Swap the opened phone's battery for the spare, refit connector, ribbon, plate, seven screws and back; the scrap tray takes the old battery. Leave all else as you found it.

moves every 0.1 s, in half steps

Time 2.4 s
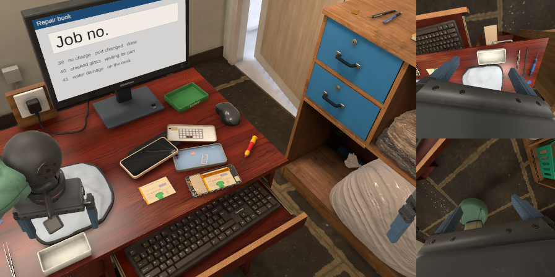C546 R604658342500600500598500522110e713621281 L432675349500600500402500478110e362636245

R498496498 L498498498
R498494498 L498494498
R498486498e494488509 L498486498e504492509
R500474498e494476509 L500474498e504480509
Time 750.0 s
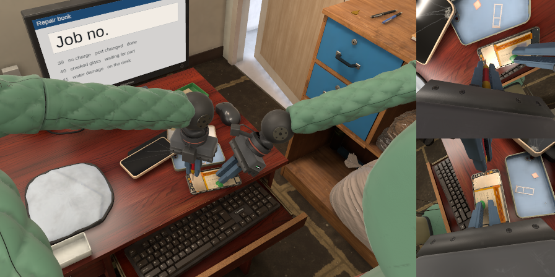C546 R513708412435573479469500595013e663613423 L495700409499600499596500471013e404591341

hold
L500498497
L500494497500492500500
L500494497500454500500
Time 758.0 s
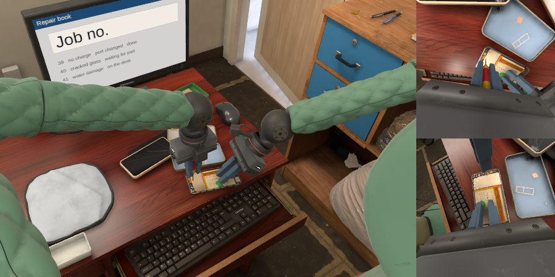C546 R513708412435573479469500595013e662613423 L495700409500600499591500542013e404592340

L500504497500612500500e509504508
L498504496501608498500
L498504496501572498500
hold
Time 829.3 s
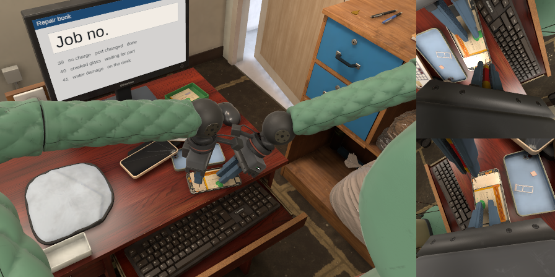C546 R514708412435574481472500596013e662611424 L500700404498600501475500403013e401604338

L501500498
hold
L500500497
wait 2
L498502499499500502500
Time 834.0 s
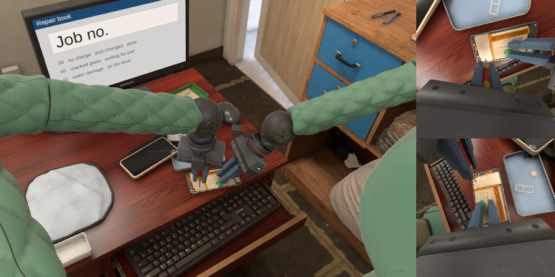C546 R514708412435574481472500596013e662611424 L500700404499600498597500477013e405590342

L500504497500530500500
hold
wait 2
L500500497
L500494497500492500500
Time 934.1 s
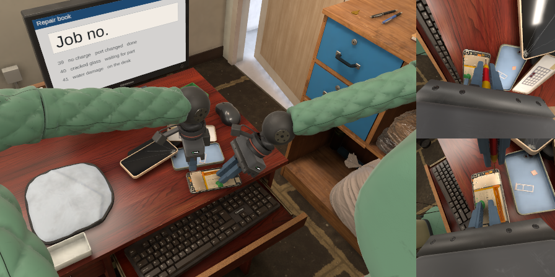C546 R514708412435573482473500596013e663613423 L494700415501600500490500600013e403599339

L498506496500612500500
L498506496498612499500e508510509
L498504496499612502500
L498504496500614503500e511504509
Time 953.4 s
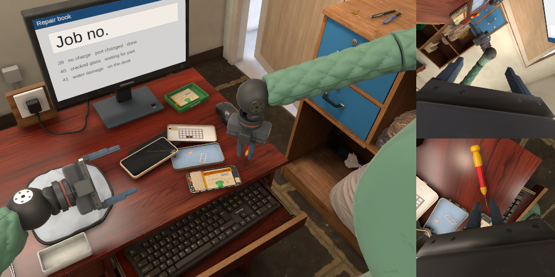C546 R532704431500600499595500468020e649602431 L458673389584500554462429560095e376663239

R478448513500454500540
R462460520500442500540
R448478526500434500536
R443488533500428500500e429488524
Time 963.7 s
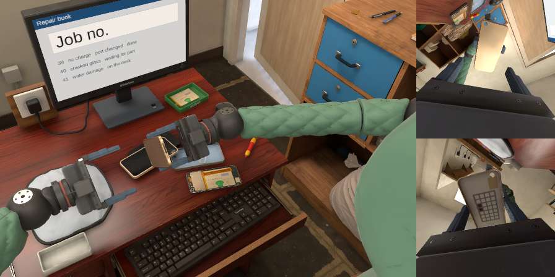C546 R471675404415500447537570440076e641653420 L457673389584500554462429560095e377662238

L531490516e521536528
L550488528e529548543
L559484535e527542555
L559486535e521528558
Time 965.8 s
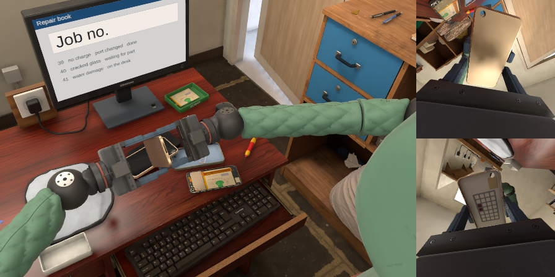C546 R471675404415499447537570440076e641654420 L475670400584500554462430560080e383672253

L500498497502500501497
hold
L501498498500500500497
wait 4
R500496497500500500518
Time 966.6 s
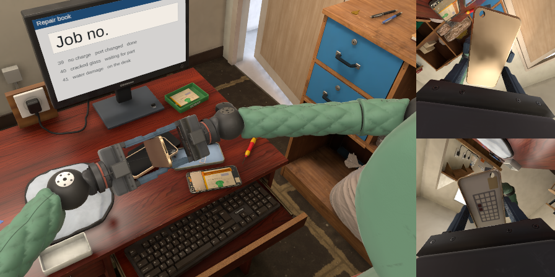C546 R471676404415500447538570440076e641653420 L475670400584500554462429560077e383672253

hold
hold
hold
L500496497
hold
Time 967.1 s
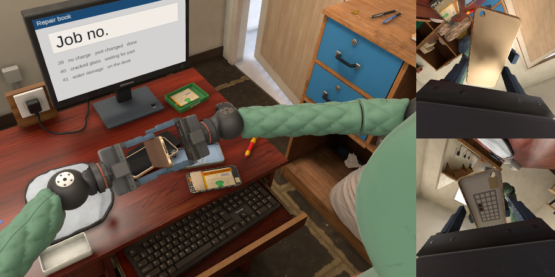C546 R471675404415500447538570440094e641653420 L475670400584500554462429560077e383672253

R512498505
R530498518e517514486
R557498528509496502497e538518475
R583500532524490505500e552518468
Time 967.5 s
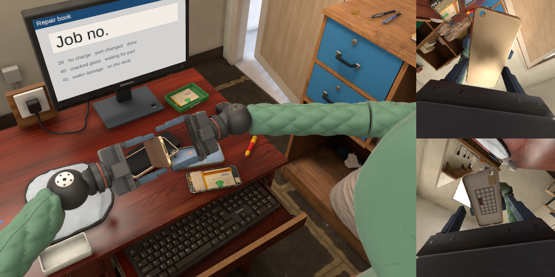C546 R477676408416500446538572441094e647655417 L475670400584500553462429560077e383672253

R588498526542484510500e547520467
R577500511556478511497e532512478
R562502501565474514500e520488496
R557502499566472515497
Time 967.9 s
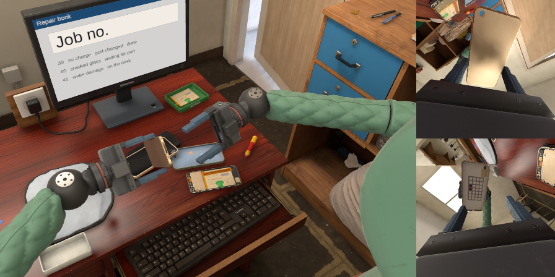C546 R494676411424516438537590478088e657655413 L475670400584501554462429560077e383672253

R556500496569472515500
R556500496568472513497
R557502499568472513500 L506498502498502506500
R557508501566472515497e528462501 L516504512490506518500
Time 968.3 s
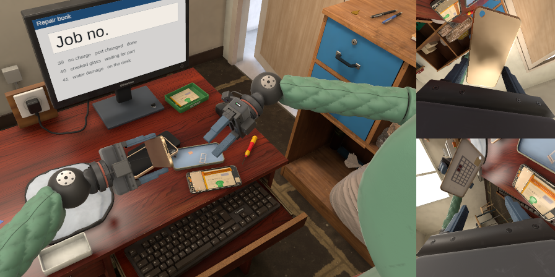C546 R507677412434543438524590537079e664646412 L476670401585504553465429562077e383671254

R553512503563474512500 L526508522481512528500
R549516505560476513497 L532512530473516540500e471412601
R546522508556478511500 L535516533470518548500e490428613
R549528511560476513497 L541518535467518553500e509444627
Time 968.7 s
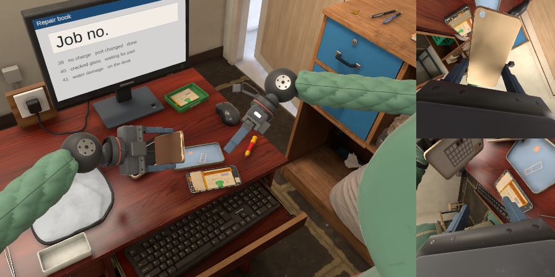C546 R516681413439560449509570571076e672638410 L483673407585533541489435575077e377654273

R549534513563474512500 L542520534463514555500e525456633
R551536515565474514497 L546524532460508558500e532440641
R549534513565474514500 L549528526460498558500e535414646
R542528513556478511497 L551532518463484555500e541412636
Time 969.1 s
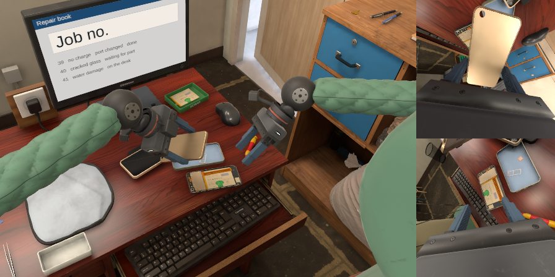C546 R528690417440575472484524596067e682632405 L494680415561577519517464592077e382640301

R535524509547482509500 L556538509464472554500
R525514508535488509497 L555542500468462549500
R517510504524490505500 L558542494469456548500
R509504502513496500497 L558542492474454546500
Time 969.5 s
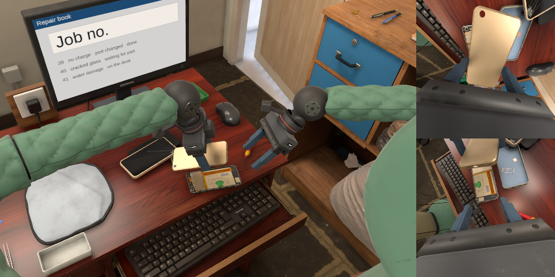C546 R533694419438577483475501597061e688628401 L506690415525596510497490599077e394627325

L558544492475456544500
R498496496500500500500 L545550491480464536500
R498496496 L533554492485474527500e571506561
L514548493494486513500
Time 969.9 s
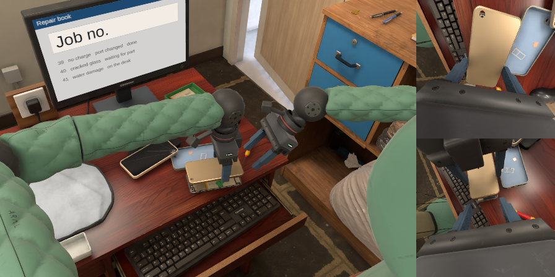C546 R533694419438577484475500597061e688628401 L515701414500600500476500597077e410624343

L504536495
L498522496
L500504497
hold
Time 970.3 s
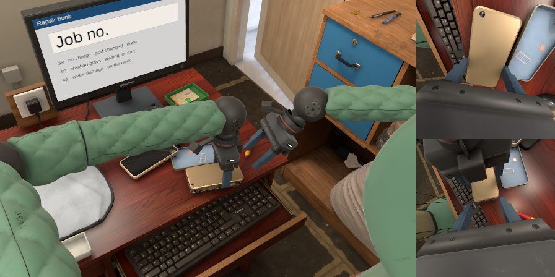C546 R533694419438577484475500597061e688628401 L515705414500600500475500597077e412627344

hold
hold
hold
hold
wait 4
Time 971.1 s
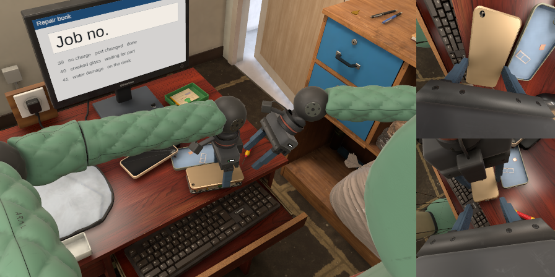C546 R533694419438577484475500597061e688628401 L515705414500600500475500597077e412627344

L497502497
L497508497
L497512497
L500510497
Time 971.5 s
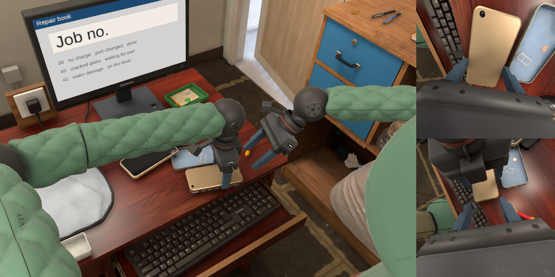C546 R533694419438577484475500597061e688628401 L514708414500600500475500597077e412628343

L500506497
L498502499
hold
hold
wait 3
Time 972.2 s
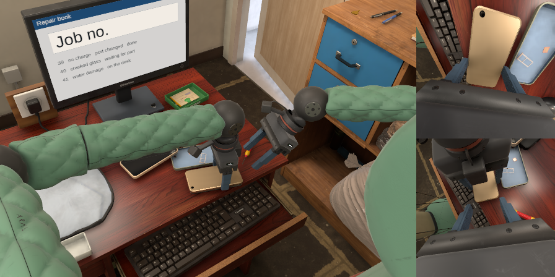C546 R533694419438577484475500597061e688628401 L514709414500600500475500597077e413628343

L501500498
L503502497
L501502496
L500500497
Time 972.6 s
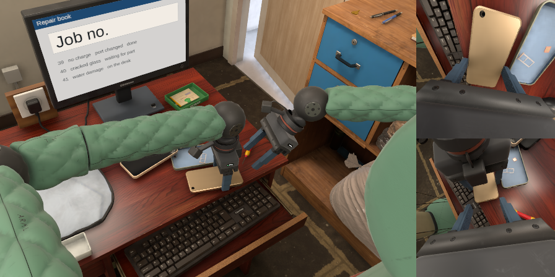C546 R533694419438577484475500597061e688628401 L515709414500600500475500597077e413629343

L500502497
L500504497
L498502499498500499500
L498498499
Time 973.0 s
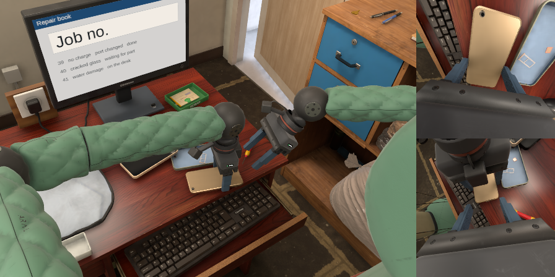C546 R533694419438577484475500597061e688628401 L515710414500600500475500597077e413629343

hold
hold
L500498497
hold
hold
L500498497500500500508
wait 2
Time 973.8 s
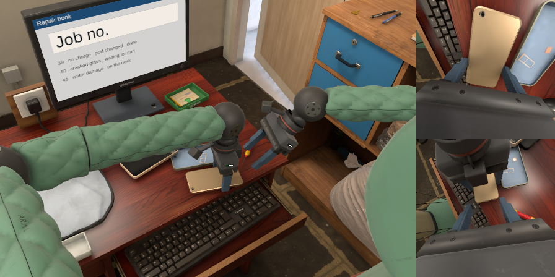C546 R533694419438577484475500597061e688628401 L515710414500600500475500597085e413629343

hold
L500496497
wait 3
L498490499
L498486499
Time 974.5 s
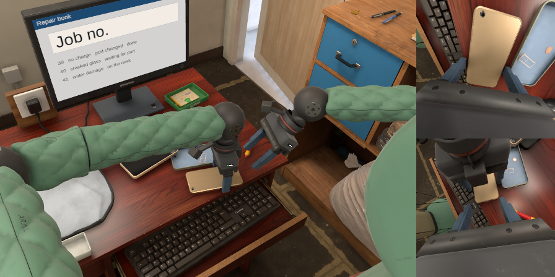C546 R533694419438577484475500597061e688628401 L515710414500600500475500597085e413629343

L497482497
L494484495500500500460
L488486495500500500460
L485490495500500500460
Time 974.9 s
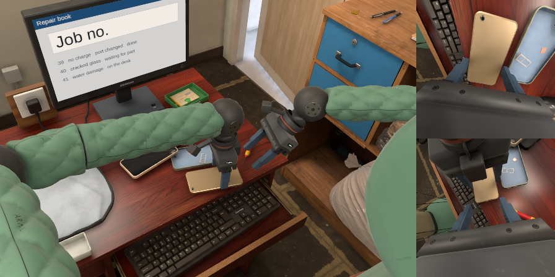C546 R533694419438577484475500597061e688628401 L513707414500600500475500597063e412628343

L484494494500500500472
L484500491
L487502494
L491504495
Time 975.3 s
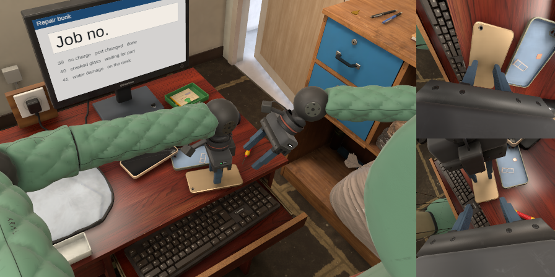C546 R533694419438577484475500597061e688628401 L510707413500600500475500597035e409628341

L495504496
L498506496
L498506499e509506505
L498508499e509506505
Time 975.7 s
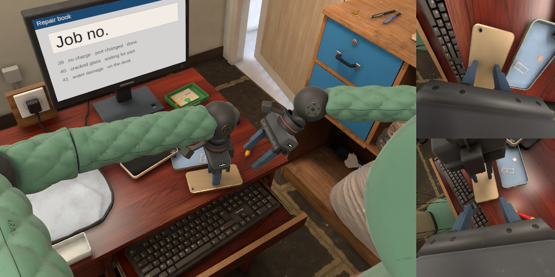C546 R533694419438577484475500597061e688628401 L509708413500600500475500597035e409628340

L500510497e509508505
L500512497
hold
hold
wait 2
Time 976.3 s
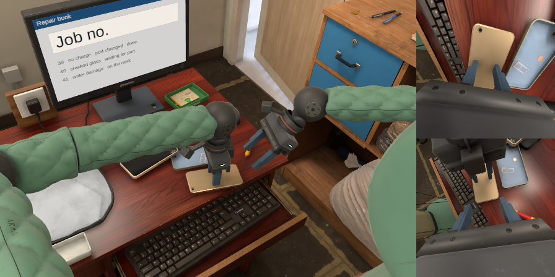C546 R533694419438577484475500597061e688628401 L510709413500600500475500597035e409628341

hold
L500514497
L500516497
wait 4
L498516499
hold
hold
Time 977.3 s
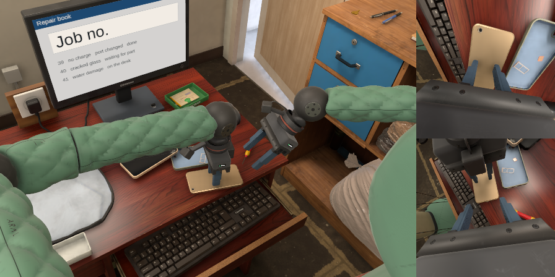C546 R533694419438577484475500597061e688628401 L510709413500600500475500597035e409628341

R503482497 L498494499500500500525
R508462494 L497468497
R515440492 L494430492
R520426489 L490404481e480450496
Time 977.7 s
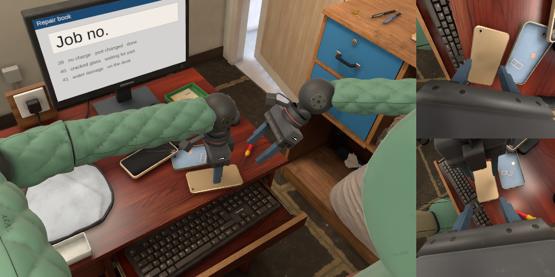C546 R536685419438577484475500597061e691624400 L509700412500600500475500597060e408625340

R519428487 L473408461
R516440487 L456422444
R509456492 L447438433
R505468497 L442444429
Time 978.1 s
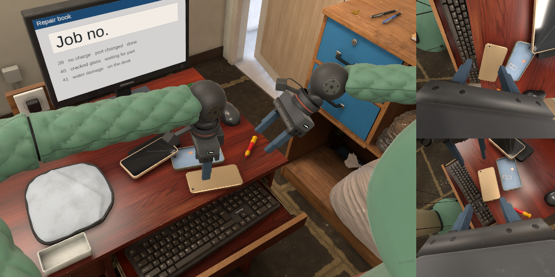C546 R539674417438577484475500597061e695617398 L500684400500600500475500597060e397615332

R503484497 L441446428e443468440
L442448429
L451454437
L459460446
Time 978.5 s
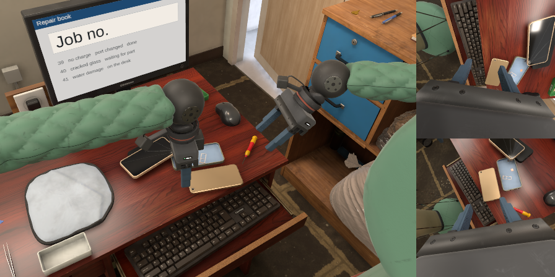C546 R539673417438577484475500597061e695616397 L489675388500600500475500597060e385608319

L469470460
L478478470
L487488484
hold
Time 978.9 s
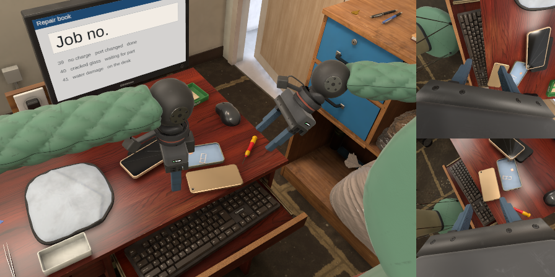C546 R539673417438577484475500597061e695616397 L485671382500600500475500597060e381606312

L500498497
hold
R500496497
hold
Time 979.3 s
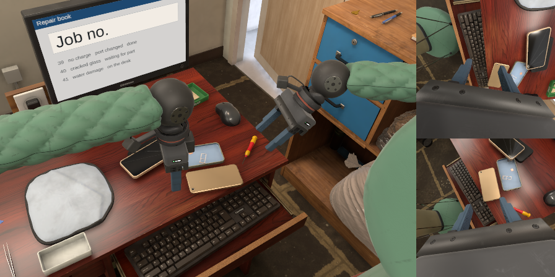C546 R539673417438577484475500597061e695616397 L485671382500600500475500597060e380606312

hold
hold
hold
hold
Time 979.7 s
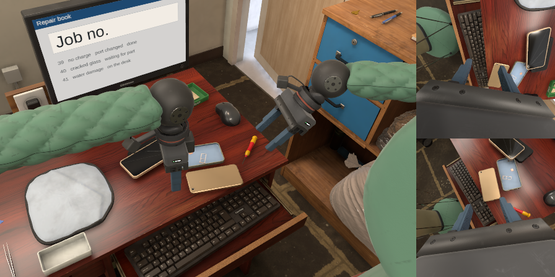C546 R539673417438577484475500597061e695616397 L485671382500600500475500597060e380606312

done
